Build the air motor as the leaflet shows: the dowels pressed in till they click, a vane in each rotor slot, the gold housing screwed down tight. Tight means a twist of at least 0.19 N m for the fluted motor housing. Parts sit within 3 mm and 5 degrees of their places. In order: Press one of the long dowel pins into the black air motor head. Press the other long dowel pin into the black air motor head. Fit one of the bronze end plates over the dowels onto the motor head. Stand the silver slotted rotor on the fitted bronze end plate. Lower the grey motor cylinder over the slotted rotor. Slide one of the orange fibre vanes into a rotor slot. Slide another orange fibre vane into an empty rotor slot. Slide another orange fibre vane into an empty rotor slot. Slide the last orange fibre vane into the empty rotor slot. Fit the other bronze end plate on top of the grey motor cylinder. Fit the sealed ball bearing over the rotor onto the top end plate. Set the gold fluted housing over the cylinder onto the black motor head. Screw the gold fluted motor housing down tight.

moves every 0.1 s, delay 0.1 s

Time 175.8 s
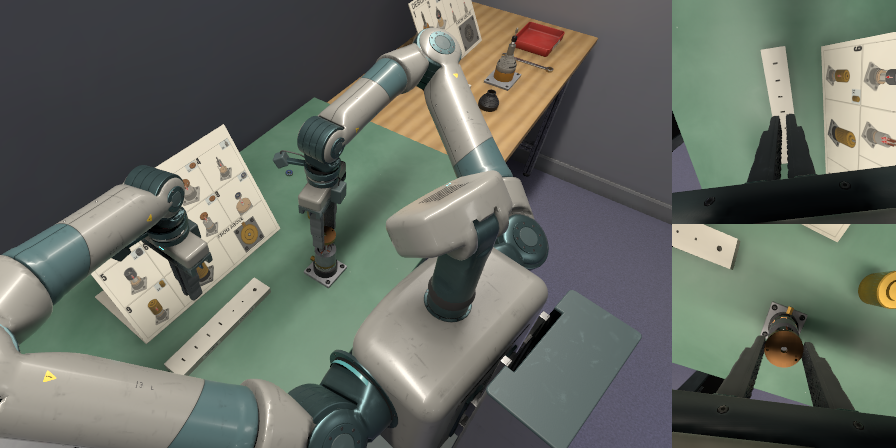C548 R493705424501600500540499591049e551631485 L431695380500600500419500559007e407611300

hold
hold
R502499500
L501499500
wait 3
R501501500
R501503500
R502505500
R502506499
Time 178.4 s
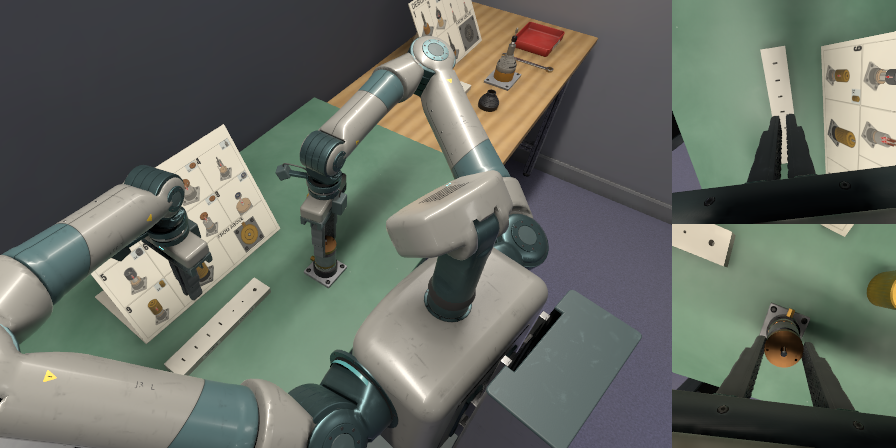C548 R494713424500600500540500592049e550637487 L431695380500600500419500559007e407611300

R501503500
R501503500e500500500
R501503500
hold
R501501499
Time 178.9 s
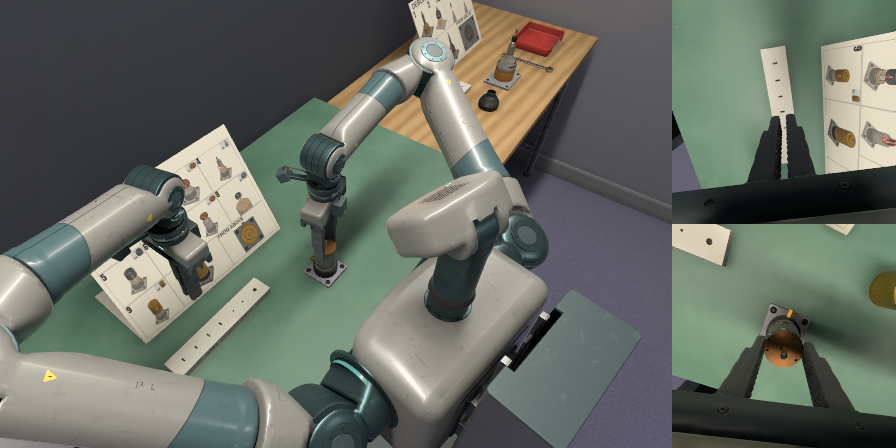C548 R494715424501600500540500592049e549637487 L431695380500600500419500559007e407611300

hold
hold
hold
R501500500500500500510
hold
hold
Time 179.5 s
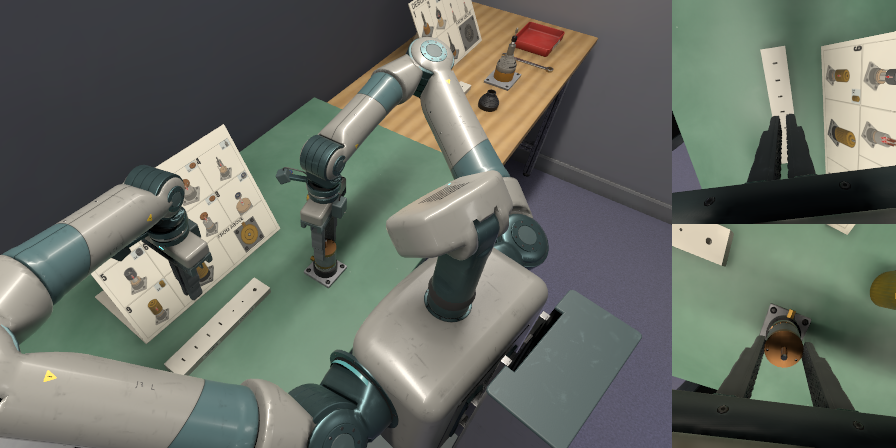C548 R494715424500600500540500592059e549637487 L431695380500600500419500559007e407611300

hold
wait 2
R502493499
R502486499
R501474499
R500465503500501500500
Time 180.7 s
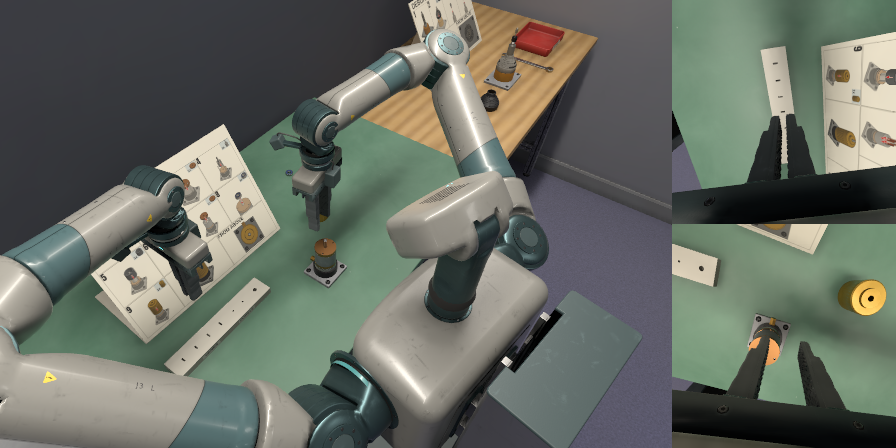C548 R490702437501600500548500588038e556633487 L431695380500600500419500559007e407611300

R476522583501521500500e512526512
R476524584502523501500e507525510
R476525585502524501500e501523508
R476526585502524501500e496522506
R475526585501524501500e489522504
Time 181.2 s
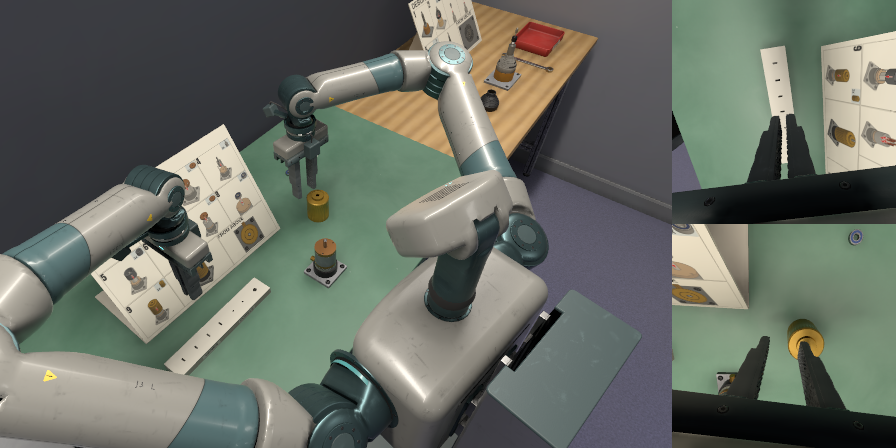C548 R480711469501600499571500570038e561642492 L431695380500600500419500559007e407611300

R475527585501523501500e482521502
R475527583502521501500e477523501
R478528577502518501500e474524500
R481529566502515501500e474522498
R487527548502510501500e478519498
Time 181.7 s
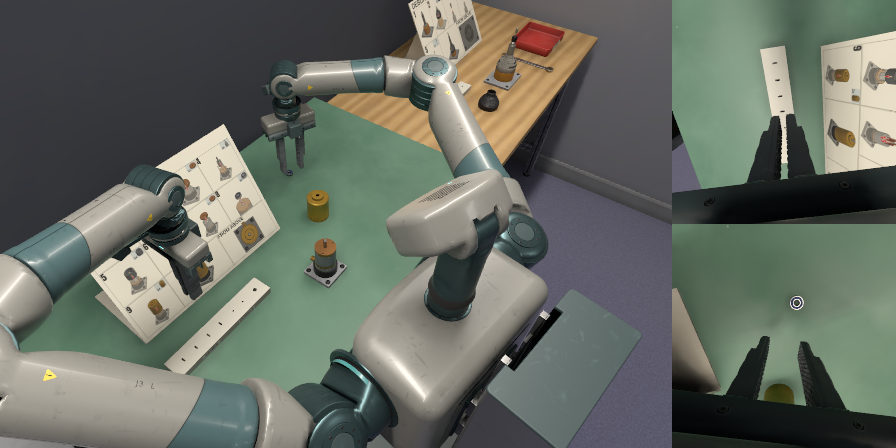C548 R470721501500600499588500547038e555650493 L431695380500600500419500559007e407611300

R491524531502507500500e482518498
R495515516e488513499
R498508507e493507499
hold
R500500500501500501500
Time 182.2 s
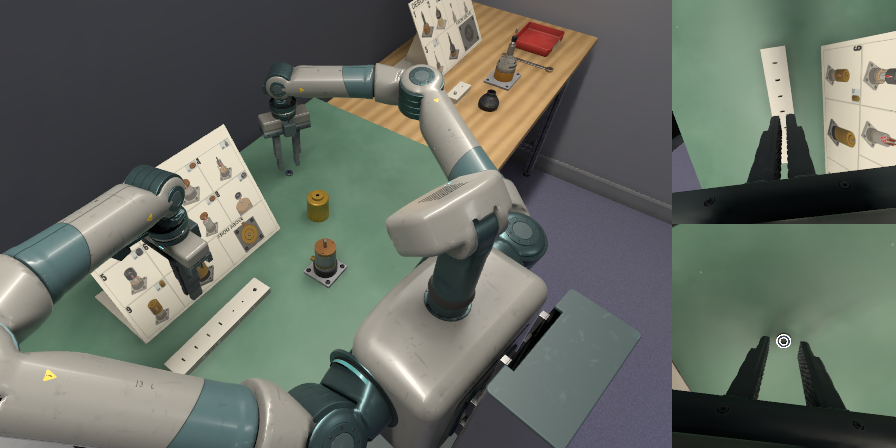C548 R467729511500600500592500540038e550656492 L431695380500600500419500559007e408611300

hold
hold
R501506499
R502513499
R502520499
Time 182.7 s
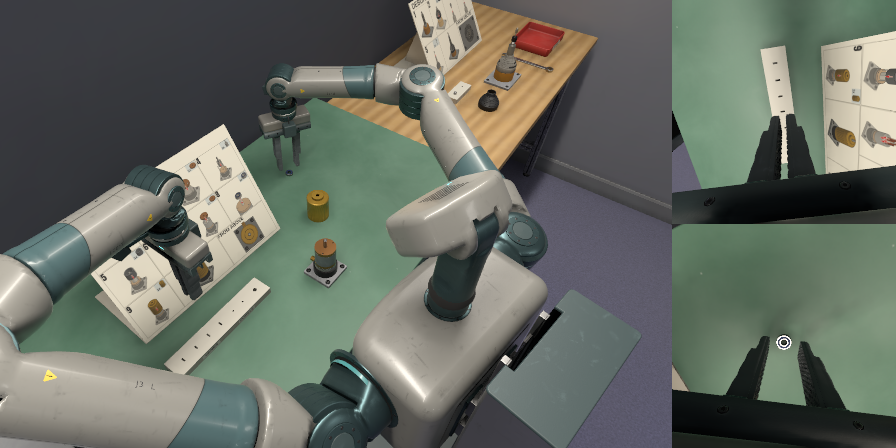C548 R466729511500600500592500540038e550656493 L431695380500600500419500559007e407611300

R502521499
R501516499
hold
hold
hold
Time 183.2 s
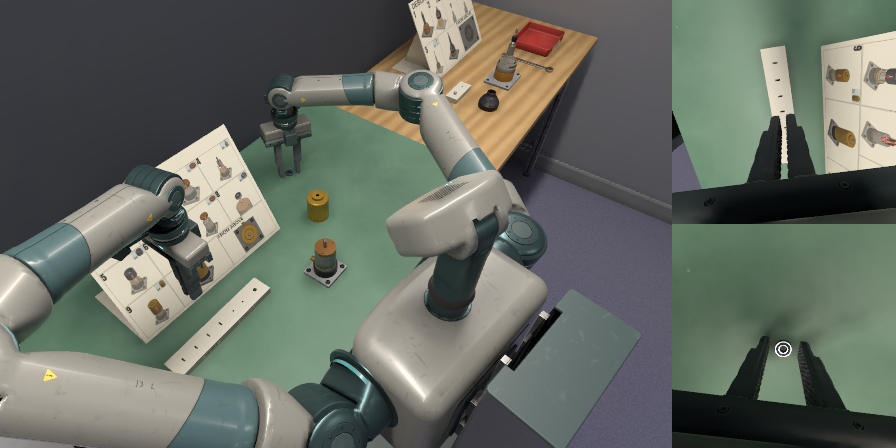C548 R467736511500600500592500540038e550660493 L431695380500600500419500559007e407611300

R501500499500500500462
hold
hold
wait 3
R501495499
R502489498
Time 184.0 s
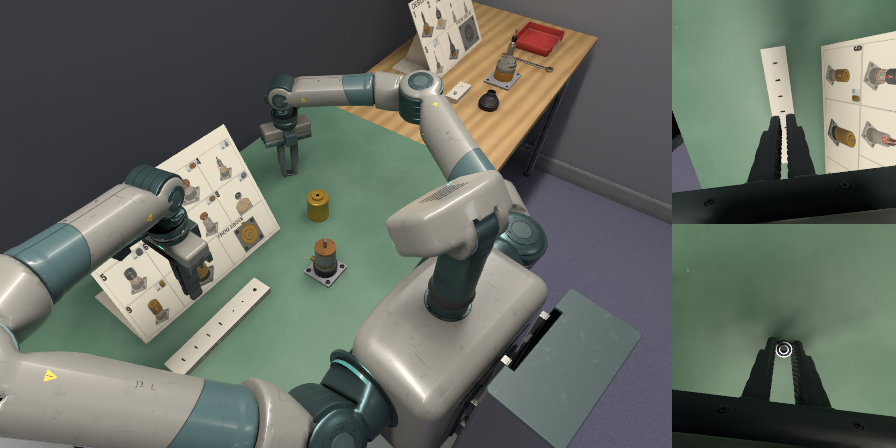C548 R467736511500600500592500540020e550660493 L431695380500600500419500559007e407611300

R504474489
R508461477
R514454456
R520456437e521470499
R524462423
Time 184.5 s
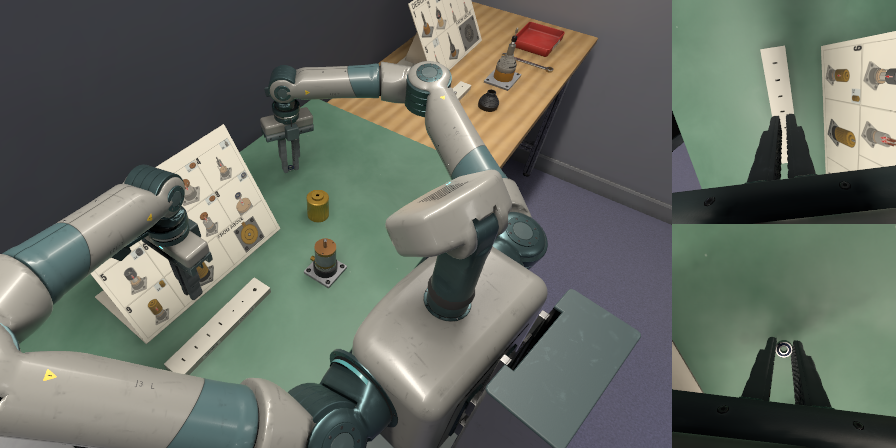C548 R469725503499600501592500540020e554655493 L431695380500600500419500559007e407611300

R527468416
R528472412
R529473412e509476495
R528474411e503474493
R528474411e497472490
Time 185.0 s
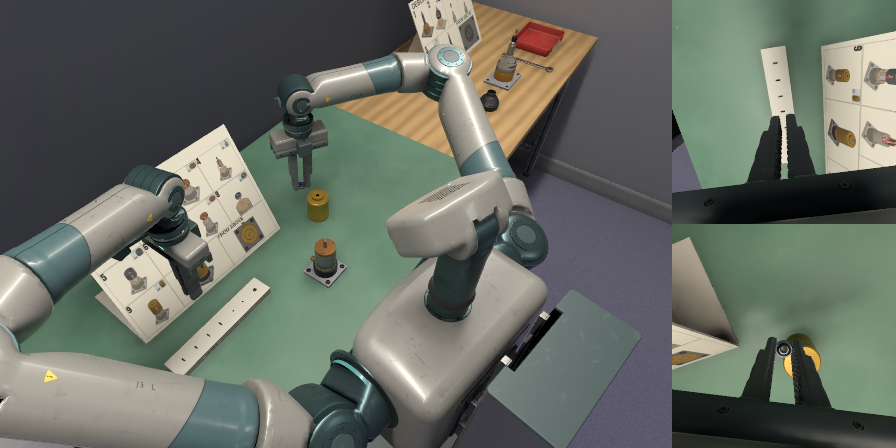C548 R479713471499600501592500540020e562644492 L431695380500600500419500559007e408612300

R528475410e491471488
R528476411e485470485
R527480416e482471484
R525486424e480474484
R520496441
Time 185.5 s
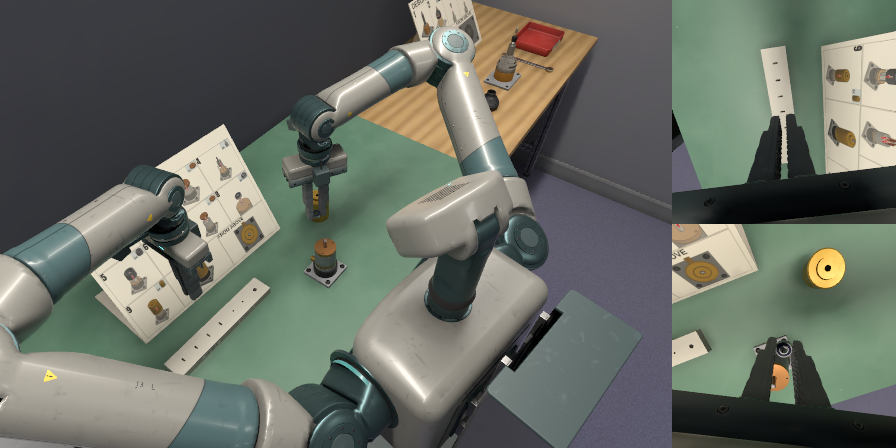C548 R489704438499600501592500540020e559632487 L431695380500600500419500559007e407611300

R514504459
R508506477
hold
hold
hold
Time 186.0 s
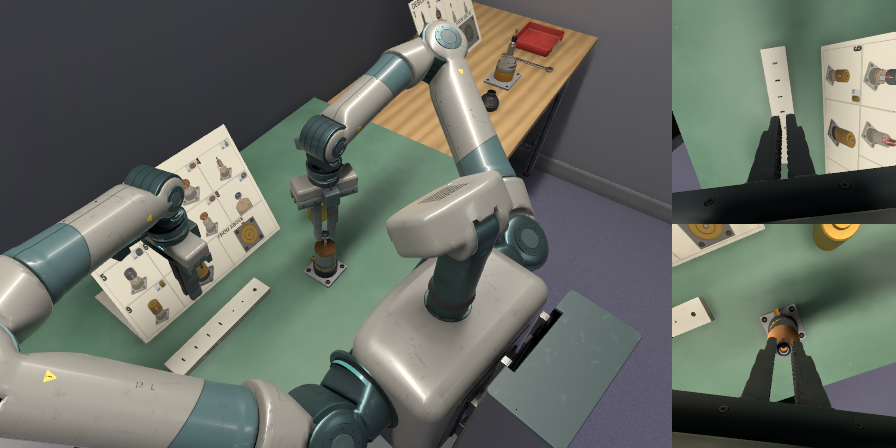C548 R494704425500600500592500540020e553627484 L431695380500600500419500559007e407611300

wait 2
R501500499
R501502499
R501504499
R501505500
R501506500
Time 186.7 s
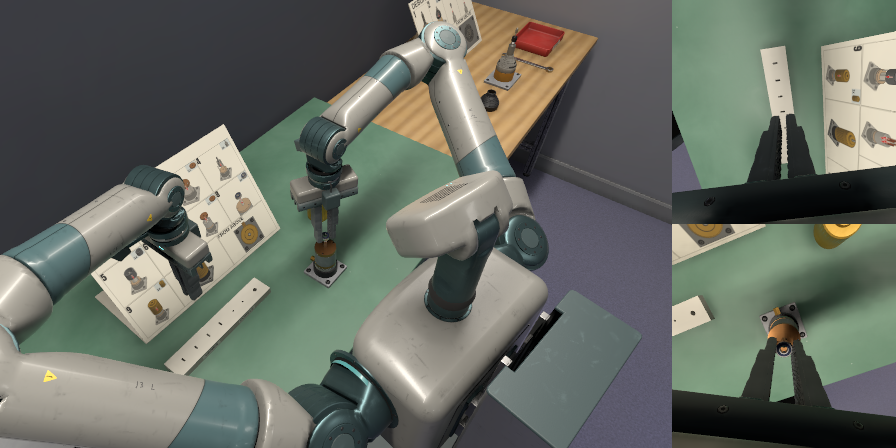C548 R494705424500600500592500540020e553627484 L431695380500600500419500559007e407611300

R501505500
R501505500
R501504499
R501504499
R501504499
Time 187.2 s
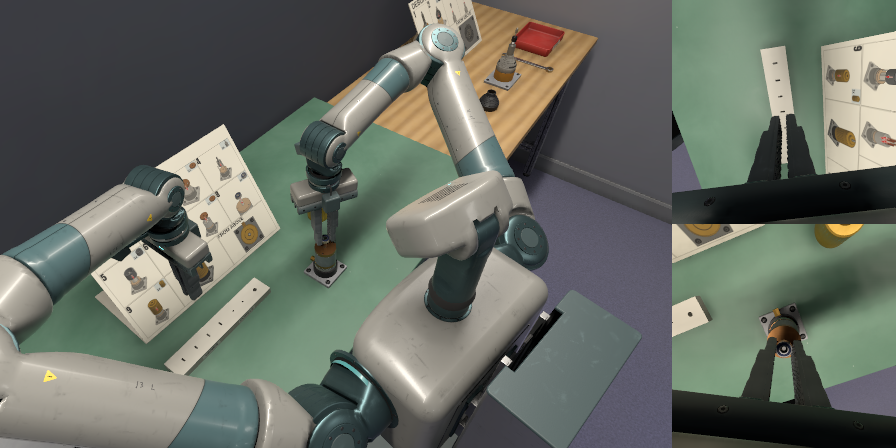C548 R494708424500600500592500540020e552629484 L431695380500600500419500559007e407611300

R501506500
R501507500
R501507500
R501507500
R501507499
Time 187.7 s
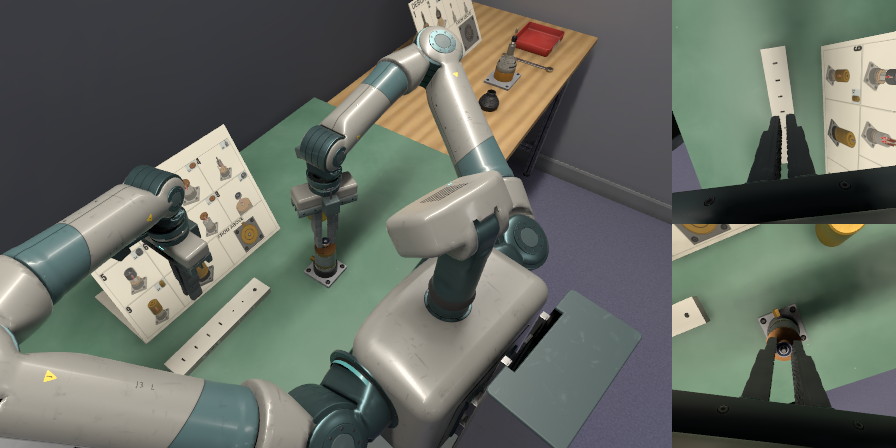C548 R494710424500600500592500540020e552630485 L431695380500600500419500559007e407611300

hold
R501503499
R501502500
R501503500
R501503500
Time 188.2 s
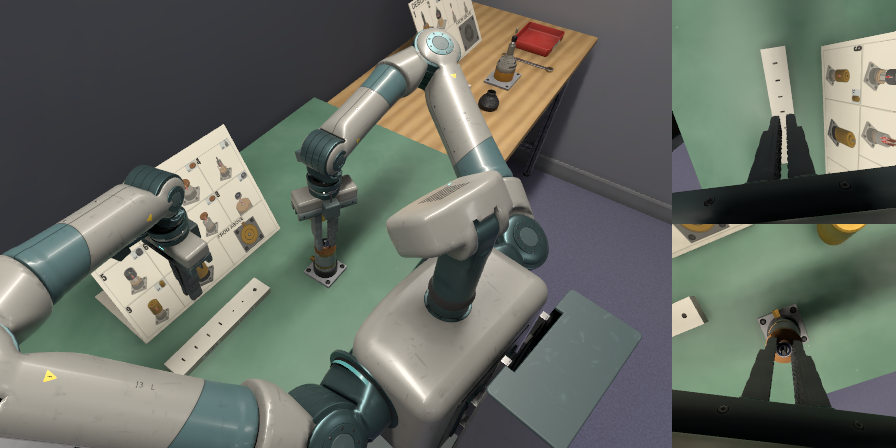C548 R494712424500600500592500540020e551632485 L431695380500600500419500559007e407611300

R501503500
hold
hold
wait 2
R501500500500500500513
hold
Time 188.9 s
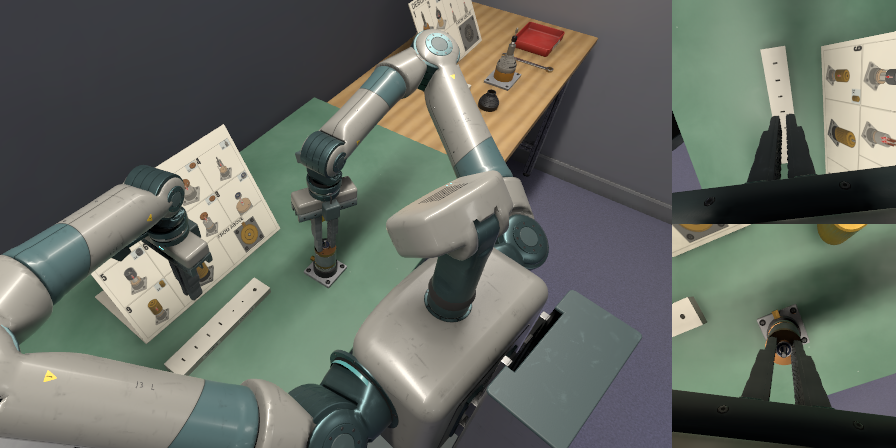C548 R494713424500600500592500540020e551632486 L431695380500600500419500559007e407611300

hold
R501499499
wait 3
R501483500e505489497
R501468503e511482495
R499460519
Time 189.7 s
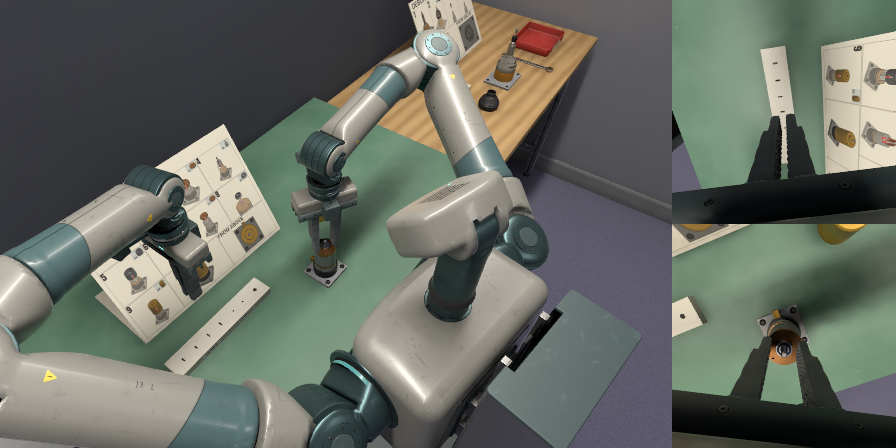C548 R494713424500600500592500540033e551632485 L431695380500600500419500559007e407611300

R497465538500500500540
R495480559500500500540
R494495573500500500526e534521516
R494508580e532526517
R494515581e527527515
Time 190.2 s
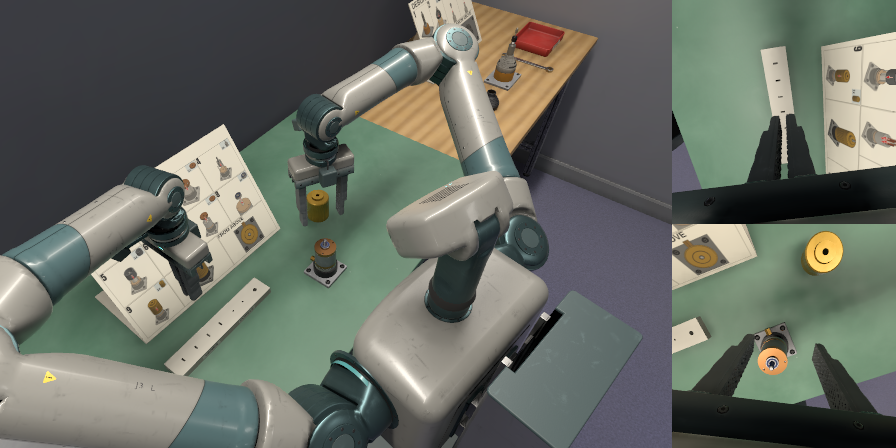C548 R492702439500600500592500540077e562631488 L431695380500600500419500559007e407611300

R495520574e520527513
R495522564
R496522547
R498520530
R499514515
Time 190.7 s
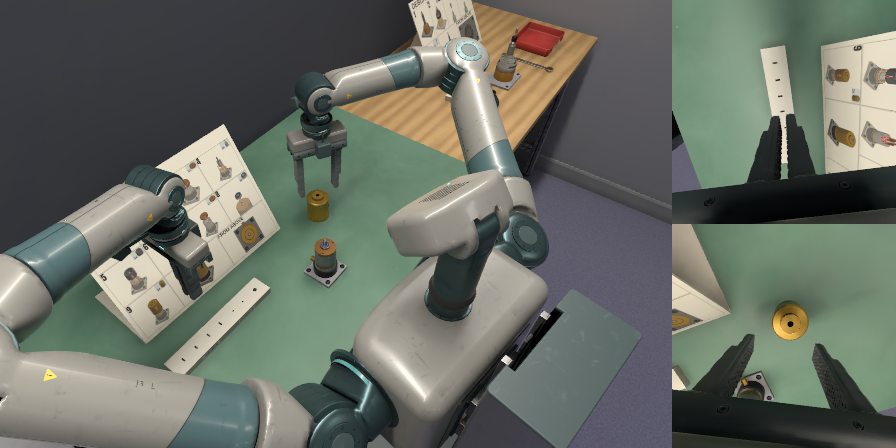C548 R489709467500600499592500540077e570641493 L431695380500600500419500559007e407611300

hold
R500502502
hold
hold
R501504499
R501509499
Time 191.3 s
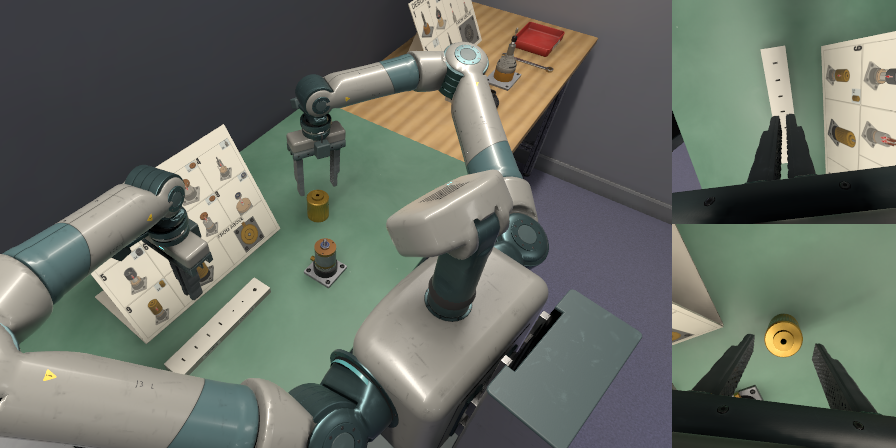C548 R488712471500600500592500540077e571643494 L431695380500600500419500559007e407611300

R501518499
R501525500
R500530500
R501531499e496515503
R501527499
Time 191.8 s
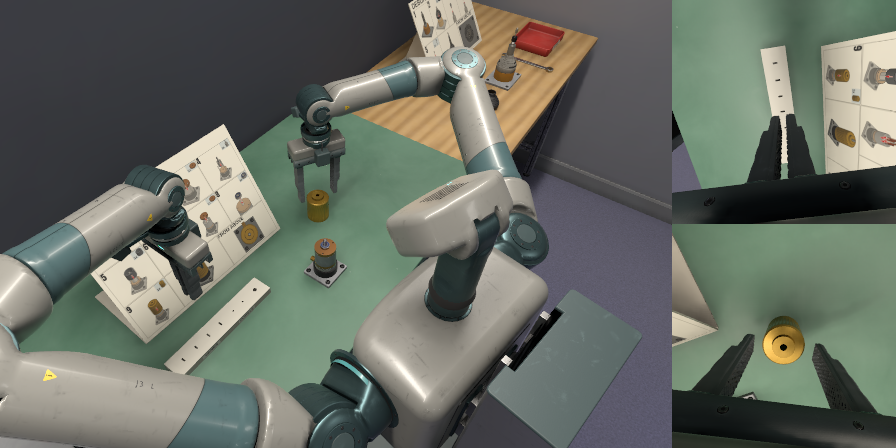C548 R488719471500600500592500540077e570647495 L431695380500600500419500559007e407611300

R501520499
R501512499
hold
hold
hold
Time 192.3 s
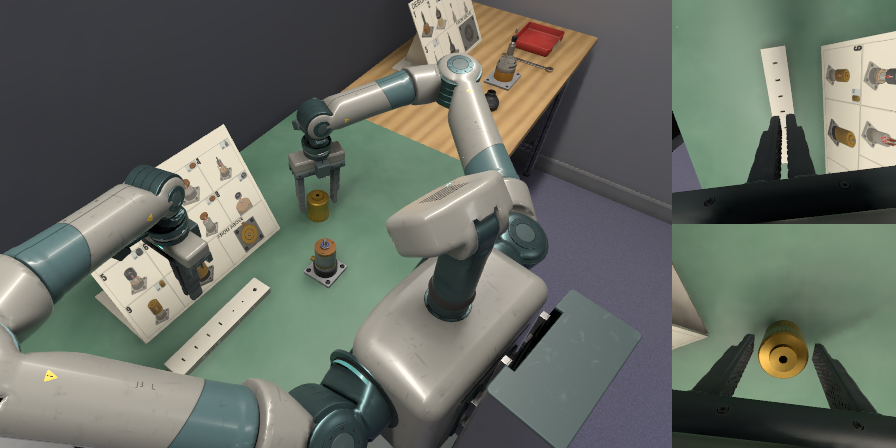C548 R488727471500600500592500540077e570651495 L431695380500600500419500559007e407611300

R500500499500500500460
R500499500500500500460
R500499500500500500460
R501499500500500500490
R501499499500500500490
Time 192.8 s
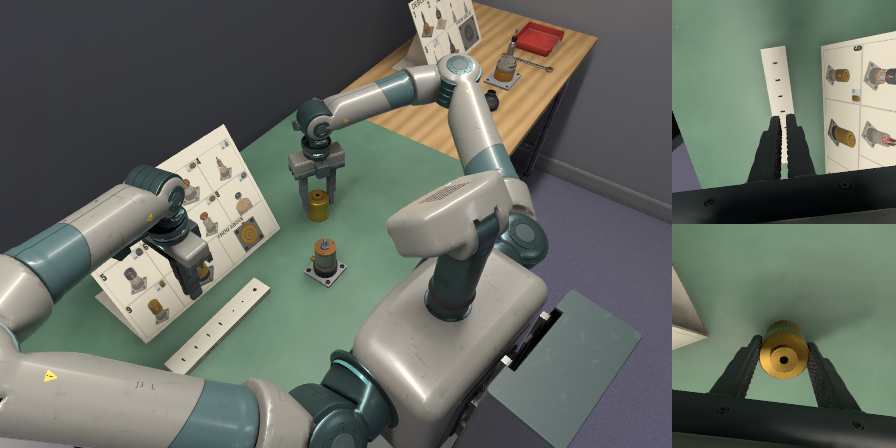C548 R488727471500600500592500540057e569651495 L431695380500600500419500559007e407611300

R501499499500500500490
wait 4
R501495499
R501489498
R501472493
R502456485
R504442469e496466490
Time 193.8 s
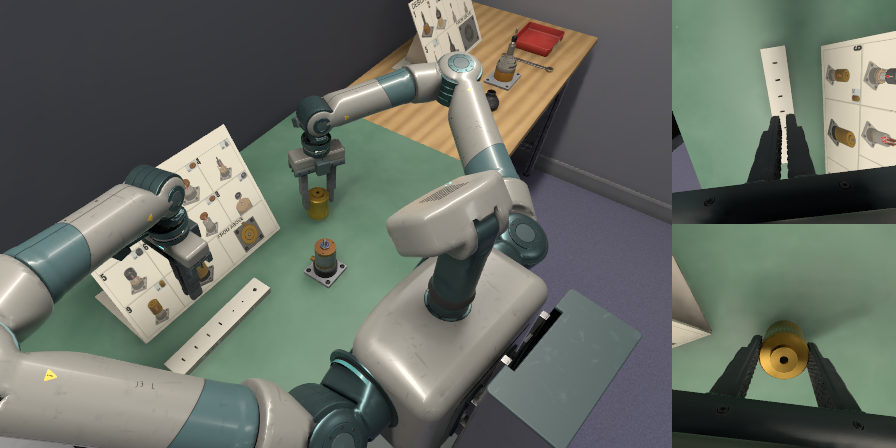C548 R488723470500600500592500540057e570650495 L431695380500600500419500559007e407611300

R506438452e491460487
R508440437e486455483
R509445427
R510451421
R510459419
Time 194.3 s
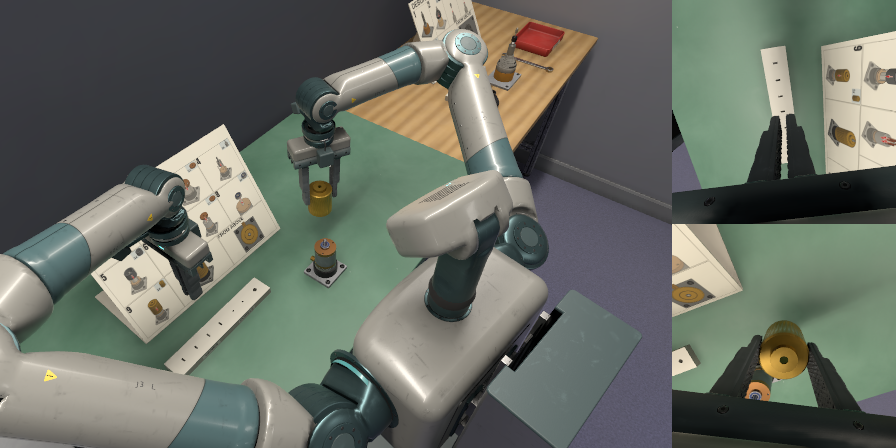C548 R491701450499600501592500540057e567634490 L431695380500600500419500559007e407611300

R510480426e471469479
R508503438
R506521459
R504528478
R502522491
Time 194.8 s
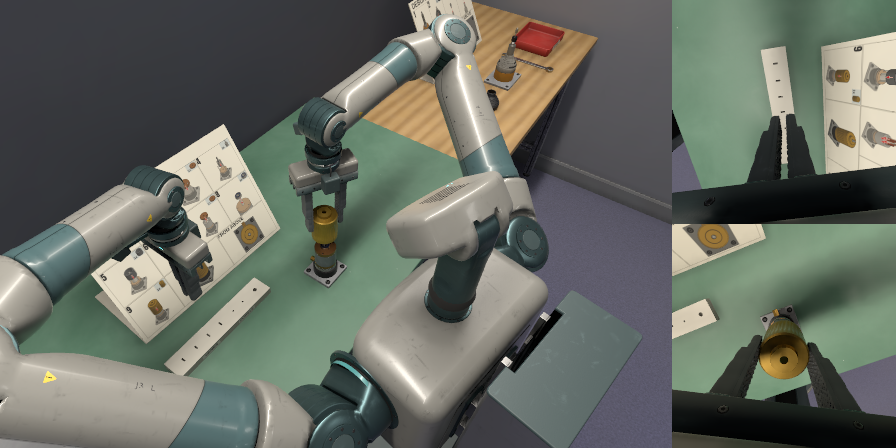C548 R494697425500600501592500540057e556623483 L431695380500600500419500559007e407611300

hold
hold
hold
hold
hold
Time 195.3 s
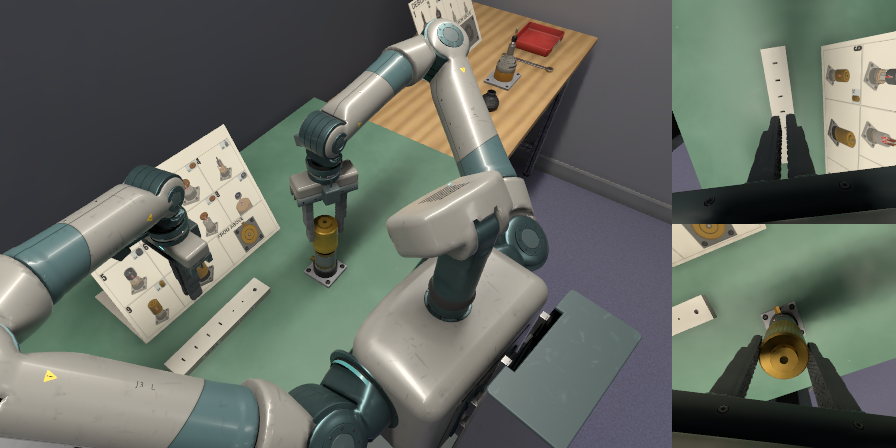C548 R494702424500600500592500540057e554626483 L431695380500600500419500559007e407611300

R501500500
R501501500
R501503499
R501505499
R501506499
R501506500
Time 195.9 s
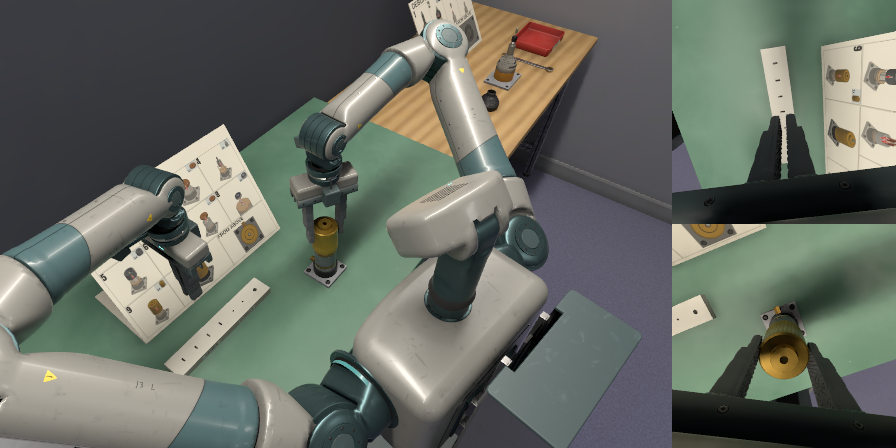C548 R494703424500600500592500540057e553626483 L431695380500600500419500559007e407611300

R501505500
R502504500
R502503500
R501504499
R501505499
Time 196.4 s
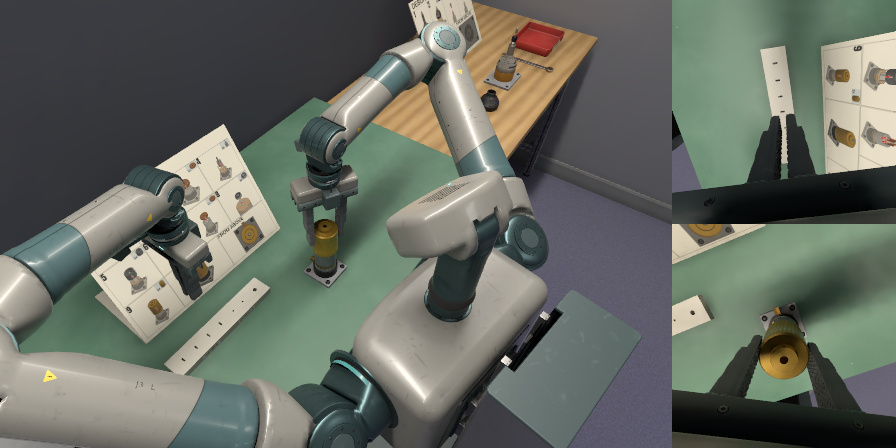C548 R494705424500600500592500540057e553628484 L431695380500600500419500559007e407611300

R501506499
R501507500
R501507500e499502501
R501507500
R501506499
